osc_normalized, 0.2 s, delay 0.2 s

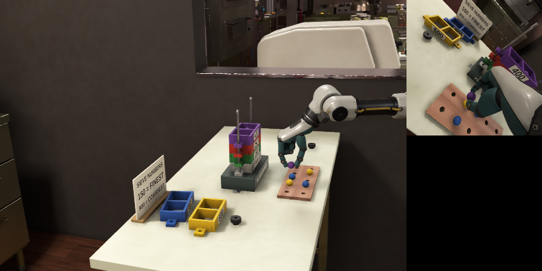R 413 -418 856, 0 0 -100, 100 -4 0, 9, tips 15 29 124, 16 61 126, 7 44 67, -10 40 60, -21 40 54. Base. Camera 485 908 1375, 14 -94 -31, -99 -13 -5

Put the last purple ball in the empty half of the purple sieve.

[0.152, -0.160, 0.200, 0.009, -0.013, 0.201, 1.00, 0.000, 0.000, 0.000, 0.000, 0.000, 0.000, 0.000, 0.000, -0.012, 0.000, 0.000, 0.000, -0.003, 0.006, -0.011, 0.000, 0.000, 0.000]
